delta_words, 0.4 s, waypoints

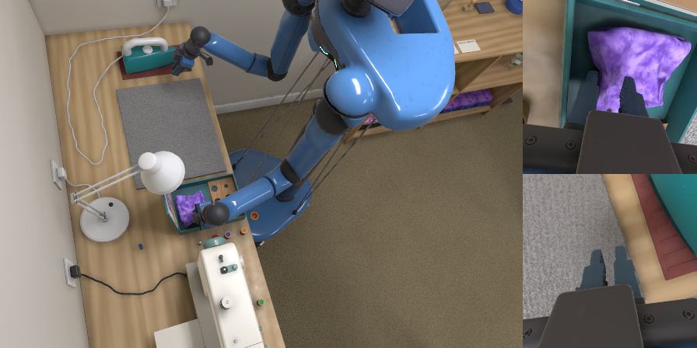R -100 1356 1012, -40 91 -4, -11 -1 99, 14. L 28 1439 425, -26 94 24, -29 -31 91, 28. Base. Camera 2375, 17 91 39, 98 -19 0

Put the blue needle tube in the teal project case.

R right 0 L left 7 up 136 near 41 tipnear 13 ccw 3 tipleft 4 open 1 B500500500
